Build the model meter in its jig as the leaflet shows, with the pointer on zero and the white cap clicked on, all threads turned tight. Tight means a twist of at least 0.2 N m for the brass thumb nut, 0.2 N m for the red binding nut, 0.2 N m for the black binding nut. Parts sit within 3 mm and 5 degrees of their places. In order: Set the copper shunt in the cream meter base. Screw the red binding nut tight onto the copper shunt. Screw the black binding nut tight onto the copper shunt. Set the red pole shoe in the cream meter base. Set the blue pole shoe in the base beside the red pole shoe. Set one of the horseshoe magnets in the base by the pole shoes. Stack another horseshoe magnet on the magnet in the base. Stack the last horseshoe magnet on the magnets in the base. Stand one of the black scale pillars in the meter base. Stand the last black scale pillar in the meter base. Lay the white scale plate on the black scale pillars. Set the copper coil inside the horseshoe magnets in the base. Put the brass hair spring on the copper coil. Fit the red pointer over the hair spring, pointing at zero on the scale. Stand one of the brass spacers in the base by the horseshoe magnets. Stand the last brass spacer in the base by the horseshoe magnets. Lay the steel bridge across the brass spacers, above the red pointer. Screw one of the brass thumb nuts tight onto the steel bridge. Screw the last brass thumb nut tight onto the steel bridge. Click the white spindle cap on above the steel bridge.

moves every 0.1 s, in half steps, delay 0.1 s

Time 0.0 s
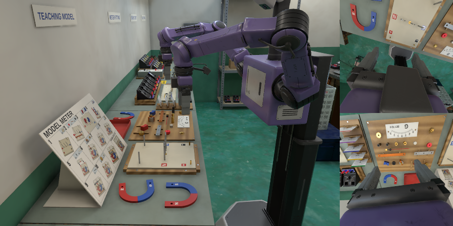C521 R492577594500600500508500400094e567519633 L508582474500600500493500600094e578510430

hold
R500494500 L500494500
R500480500e500482500 L500480500e500482500
R500464500e500464500 L500464500e500464500
R500456500e500452500 L500456500e500452500
R502462500e500458500 L502462500e498458500
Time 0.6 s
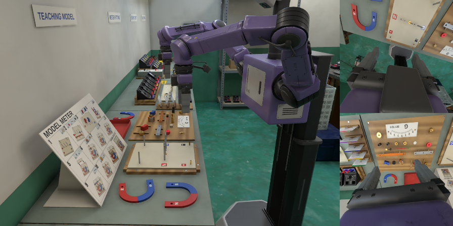C521 R492574594500600500508500400094e567514633 L508578474500600500493500600094e578506430

R502476500e500474500 L502476500e500474500
R500490500 L500490500
hold
hold
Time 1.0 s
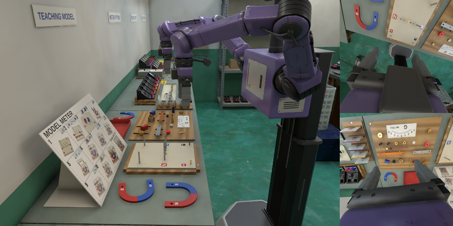C521 R492570594500600500508500400094e567511633 L508574474500600500493500600094e578503430

hold
hold
B501500504
B502500515
B505500532
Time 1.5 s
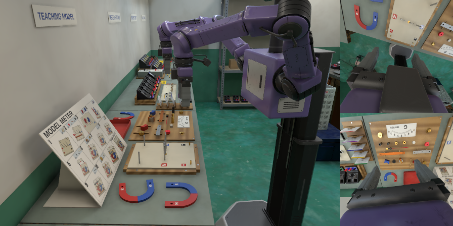C521 R492570593500600500508500400094e565511632 L509574474500600500492500600094e579503429

R499500496 L499500496 B508500548
R499500492 B510501561
R497500492 L499502492 B511501570
L501502496 B511501574
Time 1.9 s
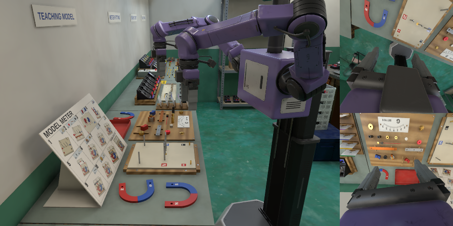C521 R481570573500600500523500403094e545511620 L514574457500600500478500598094e592503423

B512501573
B511501568
B510501559
B507500547
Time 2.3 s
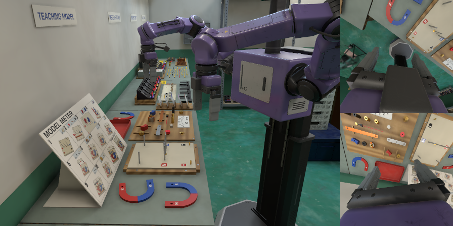C521 R470570542500600500542500409094e524511602 L526574435500600500459500591094e609503418

B505500531
L501498504 B502500515
R501498508 L499496506
hold
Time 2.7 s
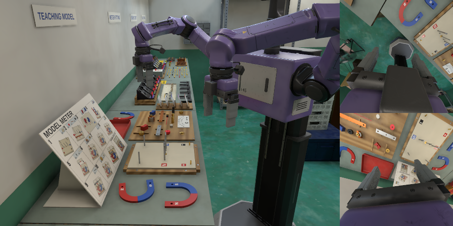C521 R467570529500600501549501413094e519511596 L532574428500600500452500587094e614503417

hold
hold
hold
hold
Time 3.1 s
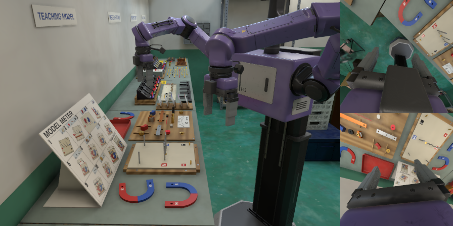C521 R467570530500600500549500413094e519511597 L532574428500600500452500588094e614503417

hold
hold
R503512518500494500460 L511500484
R509526537500486500460 L525500461
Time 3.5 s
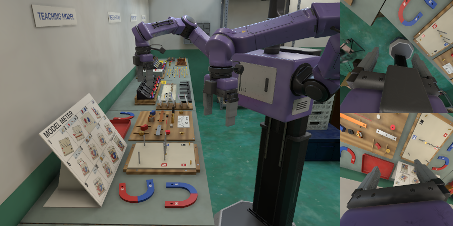C521 R468570531500600500549500413094e519511597 L532574428500600500452500588094e614503417

R514546569500474500460 L546500431
R519558592500466500480 L563498409e570526461
R522570610500460500500e514598613 L573500395e579534455
R525576613500458500500e515636617 L572500393e578538457
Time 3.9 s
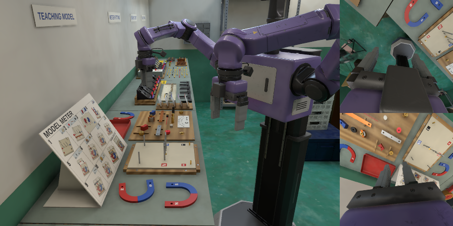C521 R470577542500600500561500421034e521520611 L540574417500600500452500588094e624506411

R525580615500456500500e520668612 L562500407e563534468
R523580616502456500500e534682596 L548500428
R521580618502458500500e548682575 L529500458
R522580620502458500500e566666559
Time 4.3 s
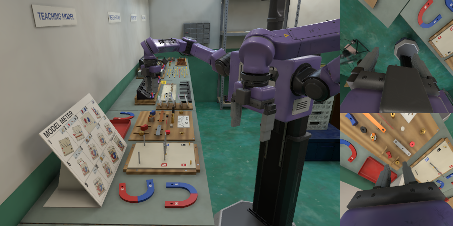C521 R474590561500600499579500439034e526550629 L550574402500600500452499588094e634511406

R522580620502458500500e577652541 L505500493
R522580622502458500500e587634529
R524578622502458500500e593616520
R524578620502456500500e593602510
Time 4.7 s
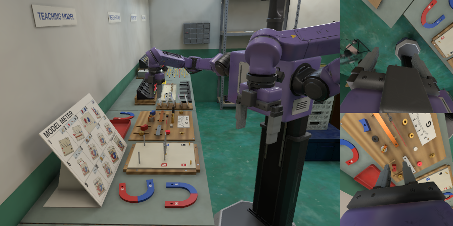C521 R477604581500600499592500460034e540575635 L551574400500600500452500588094e634512406

R526578619504456501500e596588503 L500500500
R523578618504458501500e591576496
R521580604502462500500e578558492
R517578584502470498500e561548489
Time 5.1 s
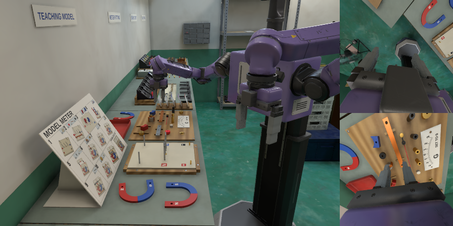C521 R481617600499600499599501484034e555588635 L551574400500600500452500588094e634512406

R512574555502480498500e543534490
R505564530e527522493
R502542512e516508497
R501520504
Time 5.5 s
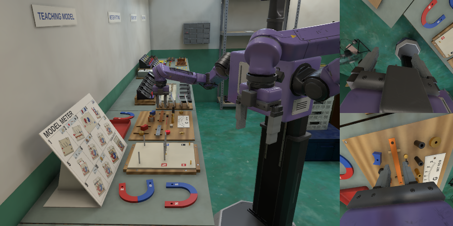C521 R483629609501600499600499496034e561593634 L551574400500600500452500588094e634512406

hold
hold
hold
hold
hold
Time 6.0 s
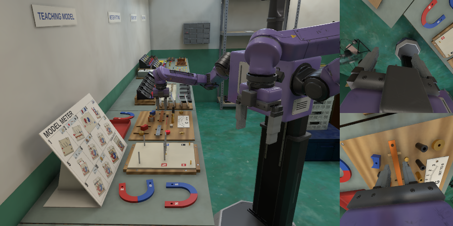C521 R483630610500600500600500496034e561593634 L551574400500600500452500588094e634512406

Re501488508
R500500502e502464520
Re501440530
Re500428533
Re497426529
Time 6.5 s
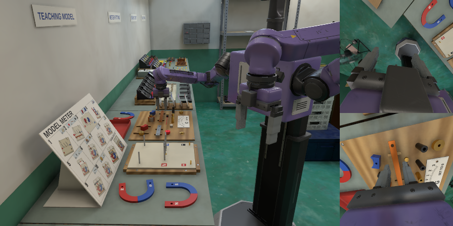C521 R483630610500600500600500495034e561585638 L551574400500600500452500588094e634512406

Re496426525
Re496428521
Re493428518
Re492432514
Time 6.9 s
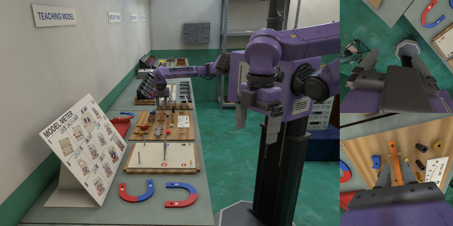C521 R483630610500600500600500496034e561573641 L551574400500600500452500588094e634512406

Re490432510
Re491434508
Re489440504
Re488446502
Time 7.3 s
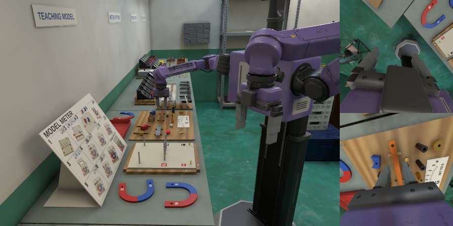C521 R483630610500600500600500496034e559562643 L551574400500600500452500588094e634512406

hold
R500498500
hold
hold
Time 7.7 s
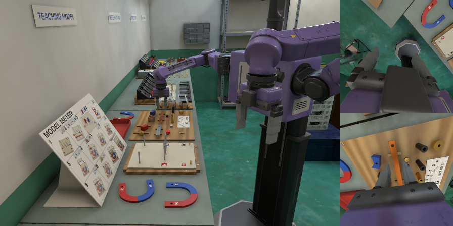C521 R483630610500600500600500496034e558557643 L551574400500600500452500588094e634511406

R500500500
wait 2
R499504492
R498508480
R499516462
R498522445
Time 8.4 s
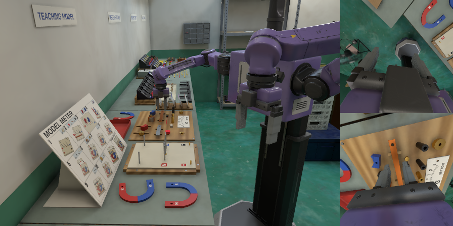C521 R483631608500600500600500496034e556557643 L551574400500600500452500588094e634511406

R497528448
R497532460500500502500
R498530478
R500522490
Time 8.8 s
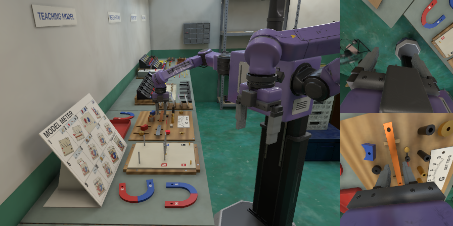C521 R482636600500600500600500496034e551558641 L551574400500600500452500588094e634511406

hold
R500504500
hold
hold
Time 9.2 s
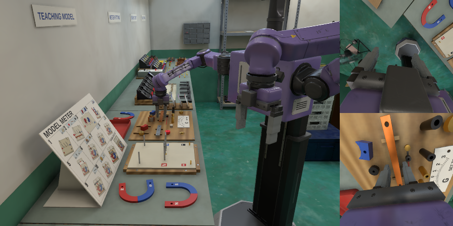C521 R482638599500600500600500496034e551558641 L551574400500600500452500588094e634511406

R500500500500500500466
hold
hold
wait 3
R500478500
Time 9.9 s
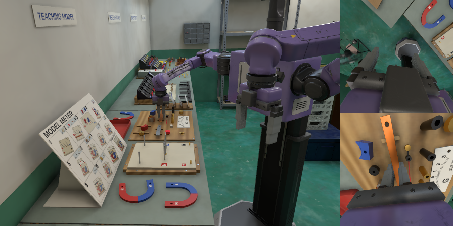C521 R482638599500600500600500496017e551558641 L551574400500600500452500588094e634511406

R502452498
R505420483
R512404463
R521418427
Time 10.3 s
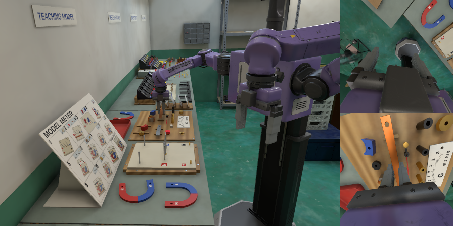C521 R483627597499600500600501495017e553557642 L551574400500600500452500588094e634511406

R530446395
R536472372
R538482363
R538484361
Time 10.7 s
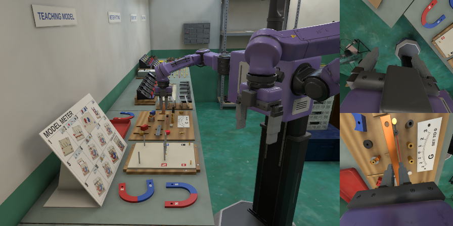C521 R488620578500600500600500495017e545557640 L551574400500600500452500588094e634511406

R540484361
R540484363
R540484363
R540484363
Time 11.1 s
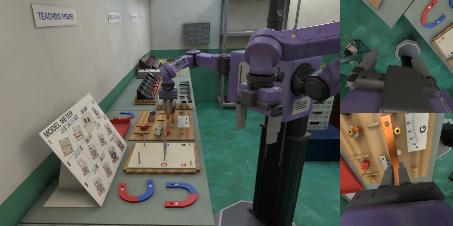C521 R495618555500600500600500495017e529557631 L551574400500600500452500588094e634511406

R540484361e394508409 Le500500502
R540484361
R540484361
R538484361
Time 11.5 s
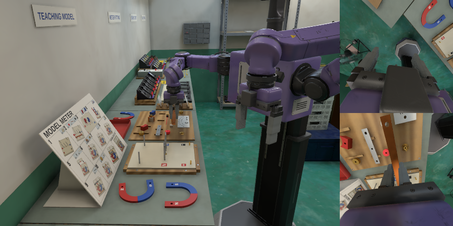C521 R502615531500600501600500496017e511558615 L551574400500600500452500588094e634511407

R538484361e423492368
R538484361e436494361
R538484361e450496359
R540484363e464490356
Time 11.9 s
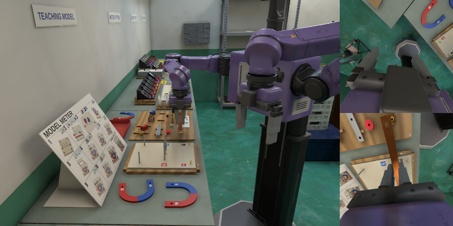C521 R508612508500600501600500496017e499557591 L551574400500600500452500588094e634511407

R539488365e476490358
R535508378e489500370
R528534397e496514391
R516568434e502536433
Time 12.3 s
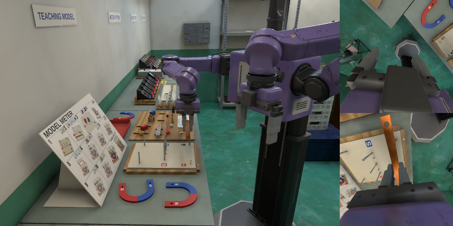C521 R515613487500600501600500496017e496556569 L551574400500600500452500588094e634511407

R506588466e504550465
R499592492e504554489
R496580501e504546499
R496552503e503530504 L500500502
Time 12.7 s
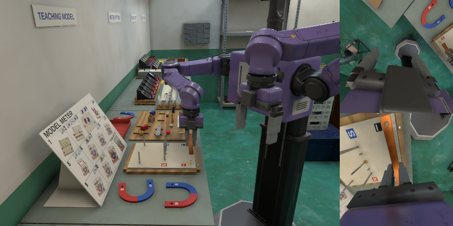C521 R516627483500600500600500496017e497564564 L551574400500600500452500588094e634511407

Re502514500
hold
hold
hold
hold
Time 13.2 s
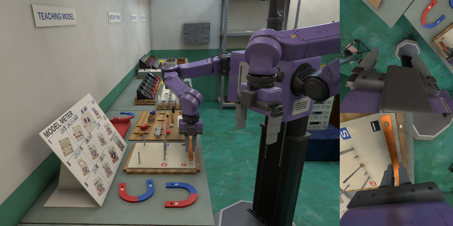C521 R516631483500600500600500496017e497566564 L551574400500600500452500588094e634511407

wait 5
R500504500
R500510498
R500514500
R500514500
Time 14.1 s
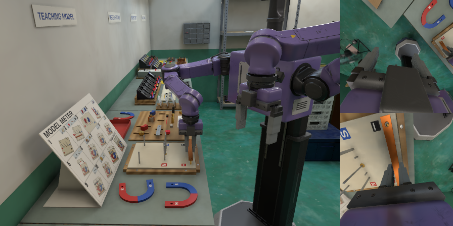C521 R515632483500600500600500496017e497567564 L551574400500600500452500588094e634511407

R502510500
hold
hold
hold
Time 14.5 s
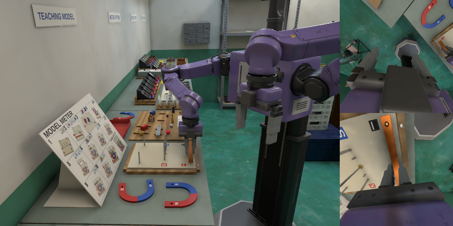C521 R516633483500600500600500496017e498567564 L551574400500600500452500588094e634511407

R500508500
R500516500
R500522502e502516502
R500518502e502516502
R500512500
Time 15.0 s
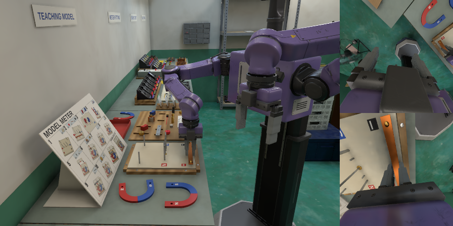C521 R516636483500600500600500496017e498569564 L551574400500600500452500588094e634511407

hold
R500502500
hold
hold
R500502500500500500510
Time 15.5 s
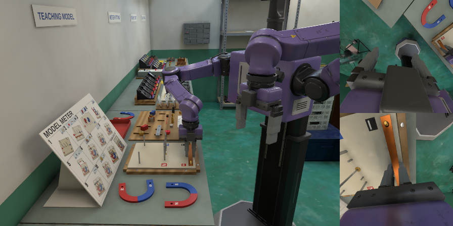C521 R516637483500600500600500496017e498570564 L551574400500600500452500588094e634511407

hold
hold
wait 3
R500482502
R499462506
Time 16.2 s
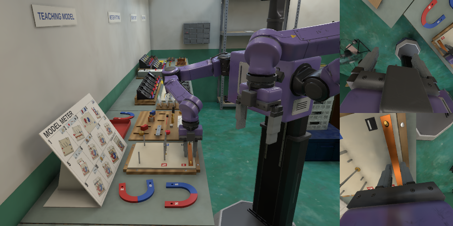C521 R516637483500600500600500496027e498570564 L551574400500600500452500588094e634511407

R489444528500488500500
R478442557500476500515e495474562
R465458588502462500500e499488596
R459478609502454500500e508500612
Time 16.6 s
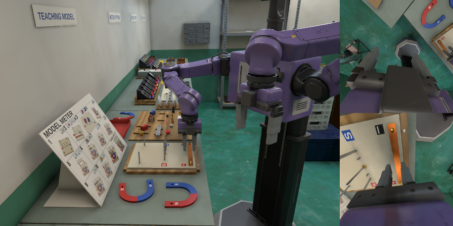C521 R513628488499600499600501504042e497565573 L551574400500600500452500588094e634511407

R455496620502450500500e517504629
R451500625500448500500e530506631
R451502625500448500500
R453502624502446500500
